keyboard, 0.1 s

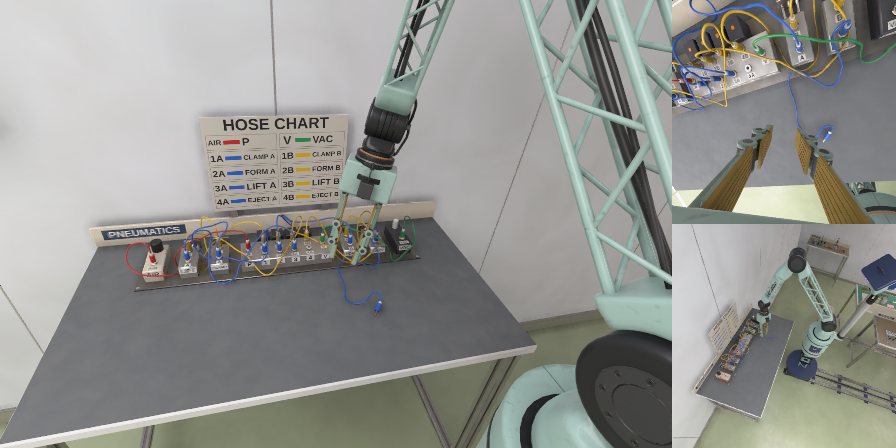R 54 573 727, -21 96 -16, 96 18 -19, 46. Base. Camera 721, 3 56 83, 100 -5 0

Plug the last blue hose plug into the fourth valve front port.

> d14 f5 s4 k4 e1
